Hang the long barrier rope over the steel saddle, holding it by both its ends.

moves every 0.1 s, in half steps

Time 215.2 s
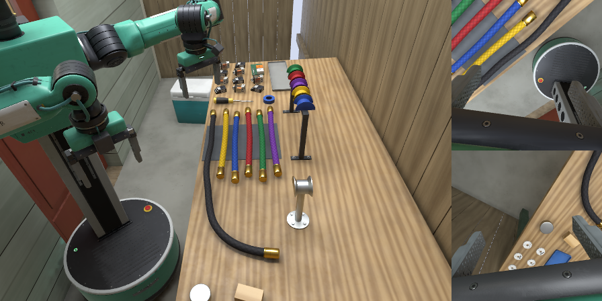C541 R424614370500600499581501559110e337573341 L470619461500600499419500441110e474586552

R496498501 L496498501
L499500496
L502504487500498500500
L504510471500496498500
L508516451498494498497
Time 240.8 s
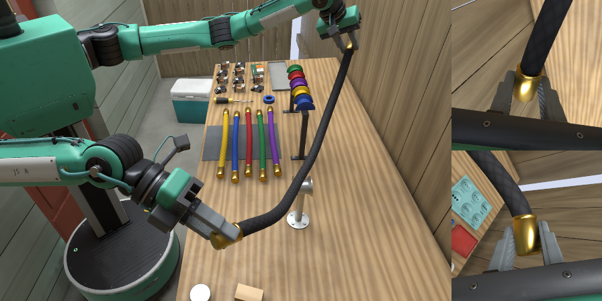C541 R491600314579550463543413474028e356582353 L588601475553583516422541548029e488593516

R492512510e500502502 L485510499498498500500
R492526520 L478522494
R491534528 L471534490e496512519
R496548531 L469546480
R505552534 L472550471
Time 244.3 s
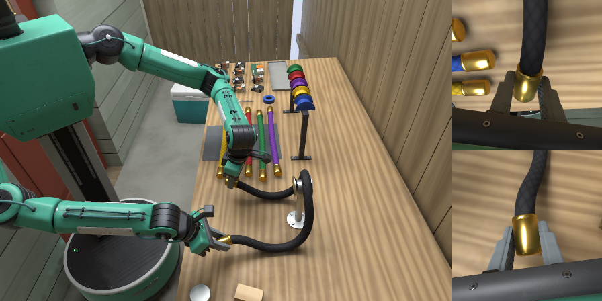C541 R482693371563576516527497404028e355632366 L486693426481598507466501406029e475639513

R482552510506502501500e498530521 L459554498
R483546506e500526520 L469546500
R489532504e502518518 L482532500
R490522502e503512514 L488520500500500500500
R494506501e506504509 L494508499
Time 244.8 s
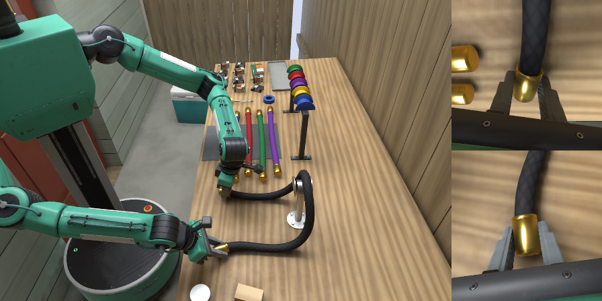C541 R479703371563576517527499404028e354638369 L480703425480598507469500405029e472644513

L496500501
hold
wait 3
R498496500
L500498500
hold
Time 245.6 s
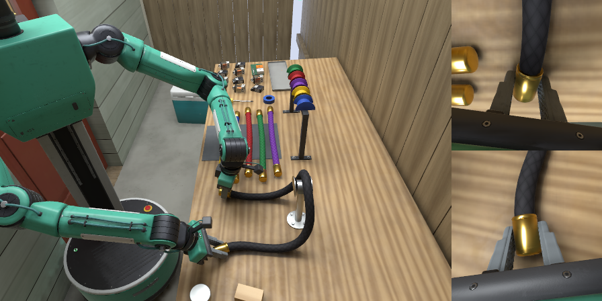C541 R479703371563576517527499404028e354638369 L481704426480598507469500405029e472644513

hold
hold
R496496501502500500529 L498496500500500500529
hold
hold
hold
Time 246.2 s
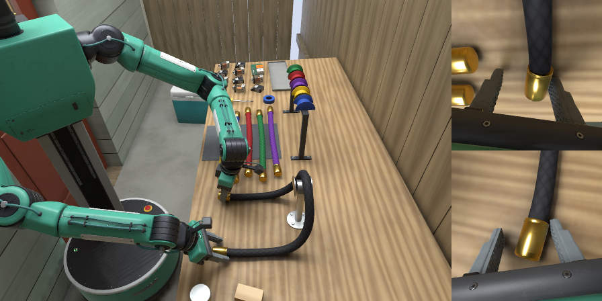C541 R479703371563576518527500404057e354638369 L481703425480598507469500405058e472644513

R496494501 L498494500
R494486499 L498484500
R489468496 L498466500
R483448495 L496446503
R478430490500500498516 L493426507500500500516
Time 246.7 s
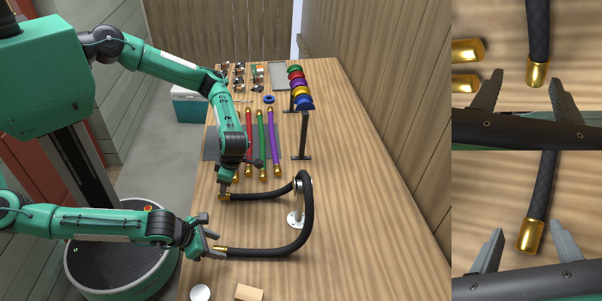C541 R477695370563576517527500404057e351636365 L481695426480598507469500405058e473642514

R471414486e470464445 L488410513
R467408480500500500540 L480408522500500498540
R468406472500500500533 L470408533500500500532e518458527
R470420471500500500515 L463424538502500500515e517454533
R474432471 L459438539e511460533
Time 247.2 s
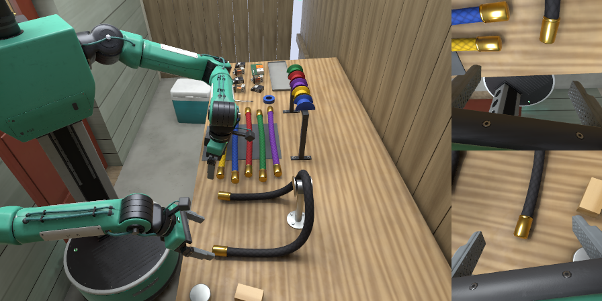C541 R470673364563576516526499404110e342627351 L474673433481598507469501405110e477632521

R481454477 L464458532
R486470482 L474474524500500502500
R492484491 L484488513
L493494506
hold
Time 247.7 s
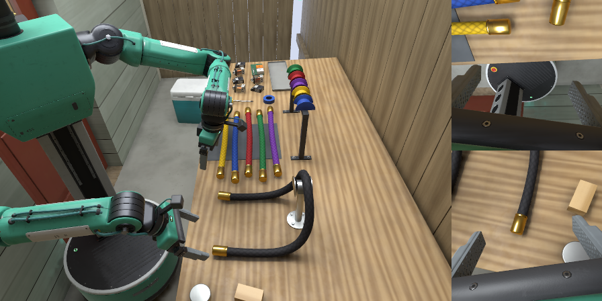C541 R468668361563576517527499404110e339624347 L470668437481598507469500405110e478628526

hold
hold
hold
hold
hold
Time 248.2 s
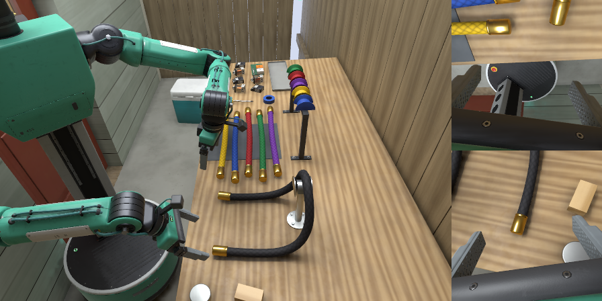C541 R468668361563576517527499404110e339624347 L470668437480598507469500405110e478628526

hold
hold
hold
hold
hold
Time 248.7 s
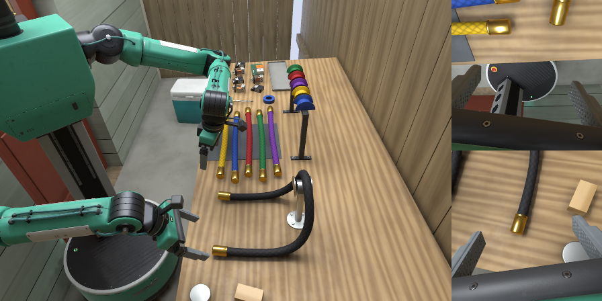C541 R468668361563576517527499404110e339624347 L470668437480598507469500405110e478628526

done
